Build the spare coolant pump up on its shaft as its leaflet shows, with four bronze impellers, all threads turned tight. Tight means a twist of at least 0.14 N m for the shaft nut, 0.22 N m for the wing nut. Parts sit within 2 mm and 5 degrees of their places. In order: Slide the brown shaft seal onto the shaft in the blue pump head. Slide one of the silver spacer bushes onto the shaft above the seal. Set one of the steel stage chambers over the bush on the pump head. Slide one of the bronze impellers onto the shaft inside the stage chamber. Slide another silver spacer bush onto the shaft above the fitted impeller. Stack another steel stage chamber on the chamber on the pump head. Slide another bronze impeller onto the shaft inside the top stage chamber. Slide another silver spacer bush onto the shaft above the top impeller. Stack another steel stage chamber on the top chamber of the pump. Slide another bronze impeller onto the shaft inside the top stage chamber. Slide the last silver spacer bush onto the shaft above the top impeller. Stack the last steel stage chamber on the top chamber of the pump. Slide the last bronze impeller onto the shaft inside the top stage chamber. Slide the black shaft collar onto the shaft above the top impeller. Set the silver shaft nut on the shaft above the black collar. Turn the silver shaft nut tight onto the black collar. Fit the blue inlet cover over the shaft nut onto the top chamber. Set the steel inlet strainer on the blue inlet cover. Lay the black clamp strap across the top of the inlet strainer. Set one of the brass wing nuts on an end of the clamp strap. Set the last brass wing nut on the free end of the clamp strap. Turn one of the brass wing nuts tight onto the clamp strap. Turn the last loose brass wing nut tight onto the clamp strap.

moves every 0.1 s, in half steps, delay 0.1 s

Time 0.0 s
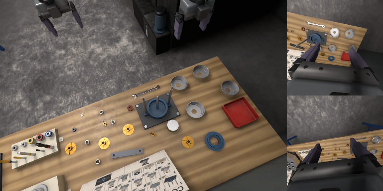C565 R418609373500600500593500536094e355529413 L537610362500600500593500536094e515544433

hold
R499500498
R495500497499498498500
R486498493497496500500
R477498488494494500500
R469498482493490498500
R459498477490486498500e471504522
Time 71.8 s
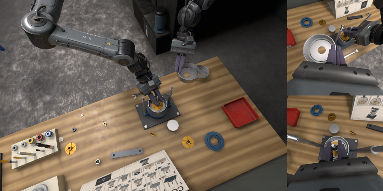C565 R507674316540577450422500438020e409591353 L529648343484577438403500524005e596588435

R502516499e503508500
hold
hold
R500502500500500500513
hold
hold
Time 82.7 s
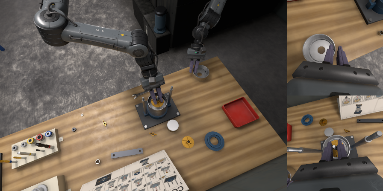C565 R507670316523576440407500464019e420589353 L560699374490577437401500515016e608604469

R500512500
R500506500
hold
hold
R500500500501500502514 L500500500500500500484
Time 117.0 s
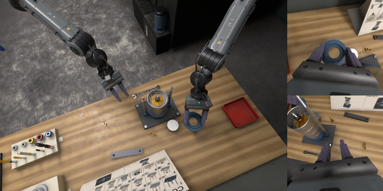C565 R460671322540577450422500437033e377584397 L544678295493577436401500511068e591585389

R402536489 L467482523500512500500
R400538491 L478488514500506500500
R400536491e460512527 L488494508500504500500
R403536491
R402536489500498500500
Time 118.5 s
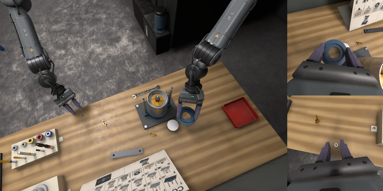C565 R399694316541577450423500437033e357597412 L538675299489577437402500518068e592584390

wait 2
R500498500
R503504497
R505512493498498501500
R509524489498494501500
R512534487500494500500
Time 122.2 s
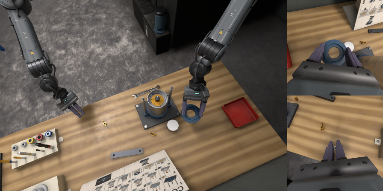C565 R412690307546577455431500428012e363595398 L549675304494577436400500510068e596584401

B504487566
B504486570
B505485571
B505485568
B504487561
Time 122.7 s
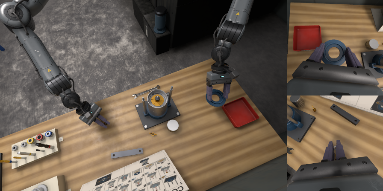C565 R450690293556577469452500412012e379595368 L584675326511577436401500484068e603584433

B503490552
B503492541
B502494527
B501497512
hold
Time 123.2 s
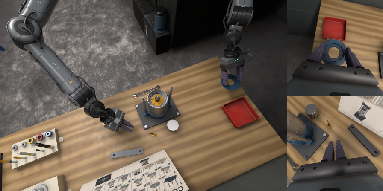C565 R474690290560577478466500406012e390595355 L601675343520576439405500468068e604584449

hold
hold
hold
R506488500
R515474503500502500500
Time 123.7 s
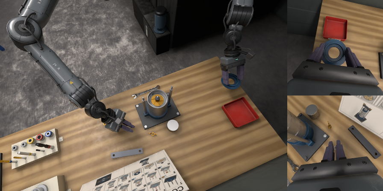C565 R474690290560577478466500406012e390595355 L601675343520577439405500468068e604584449

R528452505500504500500
R541432507500506500500
R550416510500508500500
R559410513500508500500
R561412516501508502500
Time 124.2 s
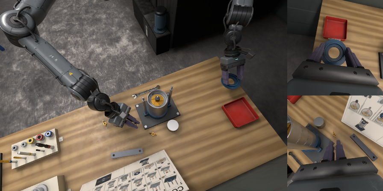C565 R482675292560576475462500408012e390588355 L601675343520577439405500468068e604584449

R565416518501510502500
R569426528500512500500
R569440544500512500500e534464497
R560464561500514500500e526472499
R547484573500514500500e520486499
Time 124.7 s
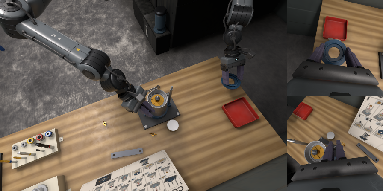C565 R502653301556577469452500413012e399575354 L601675343520577439405500468068e604584449

R531498571500510500500e510494499
R517504557500508500500e507498499
R508510538500506500500e507500499
R504512520
R502508509
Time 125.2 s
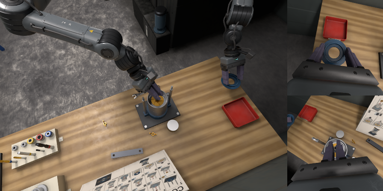C565 R508653316553577464444499417012e401575353 L601675343520577439405500468068e604584449

R501506502
hold
hold
hold
R499504498
R499510498
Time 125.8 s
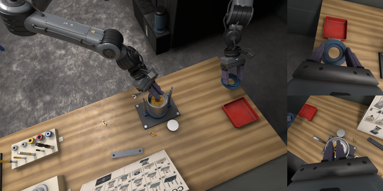C565 R508654317553577464444500417012e401575353 L601675343520577439405500468068e604584449

R500512500
R500510500
R500510500
R500510500
hold
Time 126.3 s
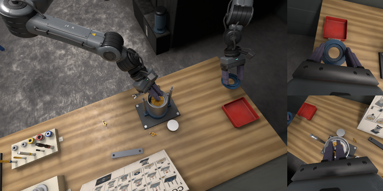C565 R508657317553577464444500417012e401577353 L601675343520577439405500468068e604584449

R500502500500502500500
hold
hold
R500500500500500500510
hold
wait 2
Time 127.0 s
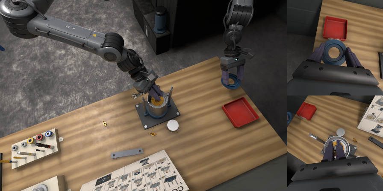C565 R508658317553577464444500417012e401577353 L601675343520577439405500468068e604584449

hold
hold
hold
R500500500505500506500
R498502501510500515500
R498502501518498527500
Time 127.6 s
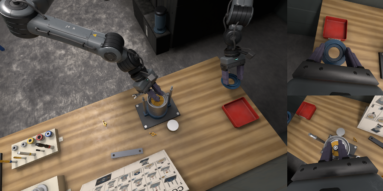C565 R508658317551578465444500417022e402577353 L601675343520577439405500468068e604584449

R497504503526498536500
R496504501529498543500
R493506504529496546500
R494504505526482546500
R494504505521462543500
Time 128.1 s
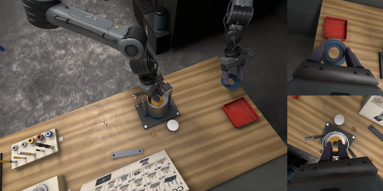C565 R506659318517598489447500415022e433570357 L601675343521577439405500468068e604584449

R498500504512434529500
R500500503505408515500
R497500500501398507500
R499502498500396503500e511494507
R502500499500398500500e503502500
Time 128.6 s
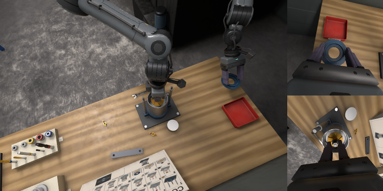C565 R505659318500600500521500402022e448568363 L601675343520577439405500468068e604584449

R500502500500404500500
R500500500500426500500e503492503
R500500500500452500500
R500500500500476500500
hold
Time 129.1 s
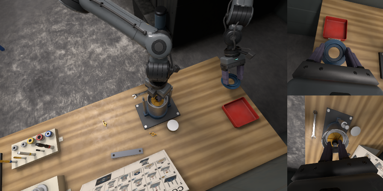C565 R505660318500600500577500436022e448566363 L601675343520577439405500468068e604584449

hold
R500504503
R497508503
R486506496
R476502487
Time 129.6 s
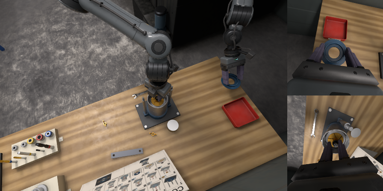C565 R505661319500600500579500438022e448566363 L601675343520577439405500468068e604584449

R467500486
R463502497
R472502519
R483504541
R513502546
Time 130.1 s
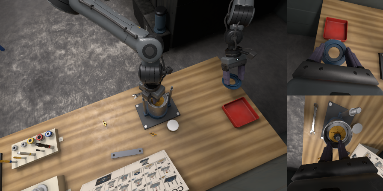C565 R498661318500600499578499437022e440564361 L600675342520577439405500468068e604584449

R536502545
R538500523
R534500503
R528500481
R509498461
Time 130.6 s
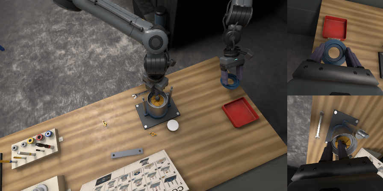C565 R505661325500600500578501438022e446565363 L600676343520577439405500468068e604584449

R482498455
R461498454
R461500476
R462502496
R473500521
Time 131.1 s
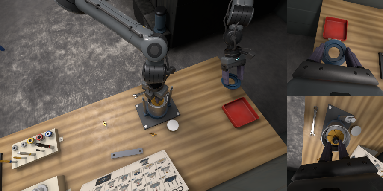C565 R501661316501600500578499438023e443565361 L601675343521576439405500468068e604584449

R490502540
R517500541
R536500543
R538500523
R535500504
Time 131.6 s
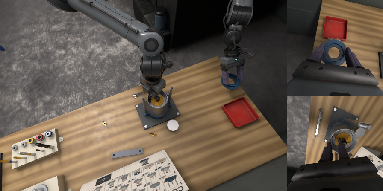C565 R501661324500600500578500438022e441563361 L601675343520577439405500468068e604584449

R528500481
R509498461
R482500455
R461500454
R461500476
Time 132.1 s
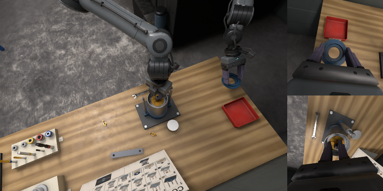C565 R505661320500600501579500438022e447566363 L601675343521577439405500468068e604584449

R462500496
R473500521
R490500540
R518500543
R537500540
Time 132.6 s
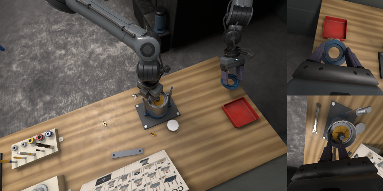C565 R498661320500600500578500438022e440564361 L600676343520577439405500468068e604584449

R537500521
R535500504
R525498484
R510498468
R493500467
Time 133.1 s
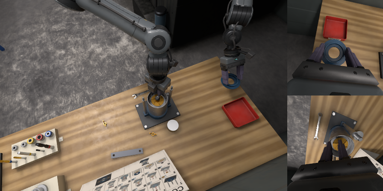C565 R507661324500600501579500438022e447565363 L601675343521577439405500468068e604584449

R483500467
R487500479
R502500490
R507500496
hold
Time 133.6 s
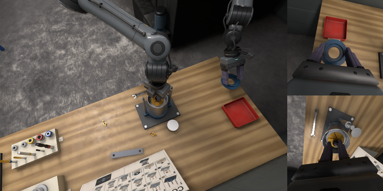C565 R505661318500600500578500438022e448567364 L601675343520577439405500468068e604584449

hold
hold
R500500500500500500478
hold
hold
hold
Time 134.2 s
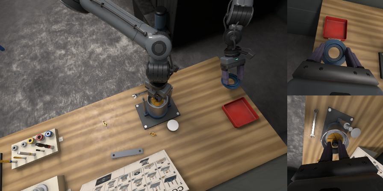C565 R506661318500600500579500438022e449567364 L601675343520577439405500468068e604584449

hold
hold
R500500500500508500500
R500500500500546500500
R500500500500586500500
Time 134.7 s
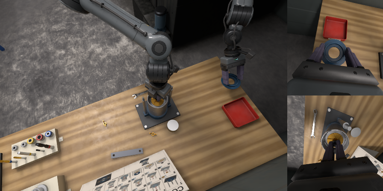C565 R506661318500600500568500427012e448568363 L601675343520577439405500468068e604584449

R500500500500602500500
R500500500500604500500
R500500500500606500500
R500500500500602500500
R500500500500576500500e499508498
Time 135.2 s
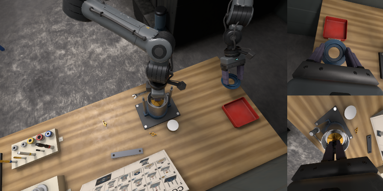C565 R506661318500600500486500401012e448573362 L601675343520577439405500468068e604584449

R500500500500550500500
R500500500500536500500
R500500500500534500500e497494500
R500500500500536500500
R500500500500540500500
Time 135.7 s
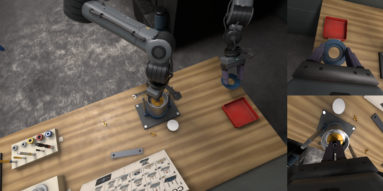C565 R506661318500600500443500418012e448574362 L601675343520577439405500468068e604584449

R500500500500564500500e496498498
R500500500500592500500e497494500
R500500500500604500500e497496500
R500500500500606500500e496500498
R500500500500606500500e499504498
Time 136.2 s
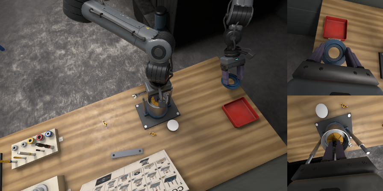C565 R506661318500600500401500490012e448574362 L601675343520577439405500468068e604584449

R500500500500606500500e500500500
R500500500500606500500e500500500
R500500500500608500500e500500500
R500500500500608500500e500502500
R500500500500602500500e500502500
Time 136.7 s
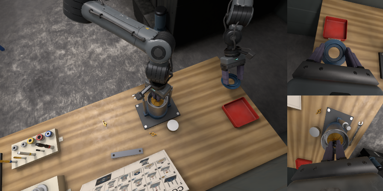C565 R505661318500600500439500579012e448575362 L601675343520577439405500468068e604584449

R500500500500576500500
R500500500500550500500e500498500
R500500500500538500500
R500500500500534500500
R500500500500534500500e500502500
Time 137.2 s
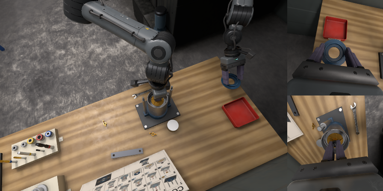C565 R505661318500600500484500599012e448575361 L601675343520577439405500468068e604584449

R500500500500540500500e497496500
R500500500500566500500e497496500
R500500500500592500500e501494502
R500500500500604500500e501494502
R500500500500606500500e500500500
